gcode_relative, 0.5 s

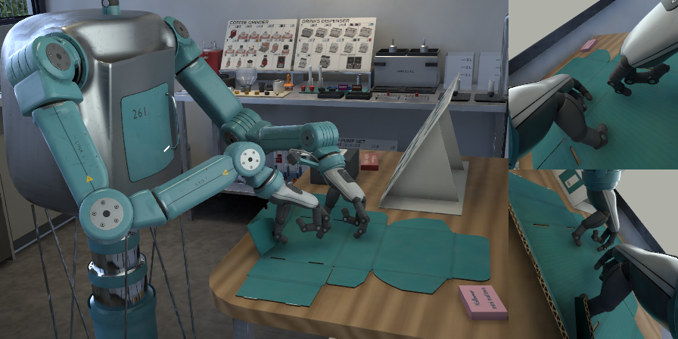R 502 -42 19, 5 2 -100, 88 48 6, 40, tips 16 9 115, 15 84 116, 6 43 74. L 567 35 9, -9 -25 -97, -94 35 -1, 39, tips 15 -10 114, 15 -85 116, 6 -43 74. Base. Camera 830 -1115 539, -35 88 -31, 93 36 -5

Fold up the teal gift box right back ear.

T1 G91 G1 X3.7 Y-48.5 Z43.2 A7.3 B-12.0 C11.6 S39.7
T1 M100 (thumb) -0.2 1.1 -1.1
T2 G91 G1 X0.0 Y0.0 Z0.0 A0.0 B0.0 C0.0 S35.2
T2 M100 (thumb) -0.1 -1.3 -0.2
